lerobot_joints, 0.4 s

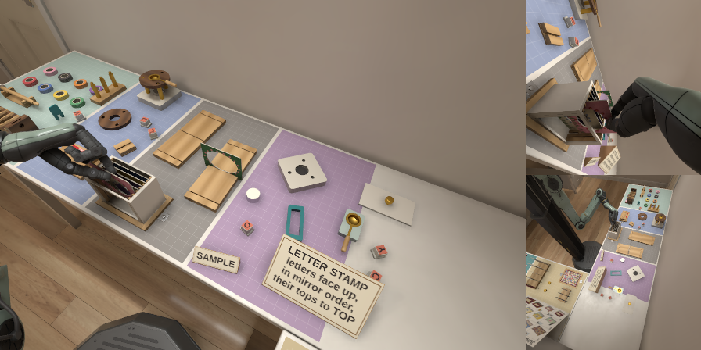R joints -34 -1 130 -72 -106 5, 447 -13 149, -7 -73 -68, 92 -30 23, 0, tips 21 49 148, 23 65 150, 8 54 76, -13 52 67. Torso joints 601. Base. Camera 155 -409 619, 61 9 -78, 20 -98 5
{"j1.pos": -34.4, "j2.pos": -1.4, "j3.pos": 130.1, "j4.pos": -71.7, "j5.pos": -105.6, "j6.pos": 4.6, "grip.pos": 0, "thumb_x.pos": 20.8, "thumb_y.pos": 48.9, "thumb_z.pos": 148.2, "index_x.pos": 22.8, "index_y.pos": 64.9, "index_z.pos": 150.0, "middle_x.pos": 8.3, "middle_y.pos": 53.8, "middle_z.pos": 76.3, "ring_x.pos": -13.4, "ring_y.pos": 51.5, "ring_z.pos": 67.5, "t1.pos": 600.6, "forward.pos": 0.0, "left.pos": 0.0, "turn_left.pos": 0.0}

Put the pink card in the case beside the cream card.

{"j1.pos": -34.4, "j2.pos": -3.3, "j3.pos": 127.6, "j4.pos": -70.5, "j5.pos": -104.1, "j6.pos": 9.0, "grip.pos": 0, "thumb_x.pos": 20.7, "thumb_y.pos": 47.8, "thumb_z.pos": 148.3, "index_x.pos": 22.8, "index_y.pos": 65.9, "index_z.pos": 150.0, "middle_x.pos": 8.3, "middle_y.pos": 53.8, "middle_z.pos": 76.1, "ring_x.pos": -13.4, "ring_y.pos": 51.6, "ring_z.pos": 67.5, "t1.pos": 600.6, "forward.pos": 0.0, "left.pos": 0.0, "turn_left.pos": 0.0}
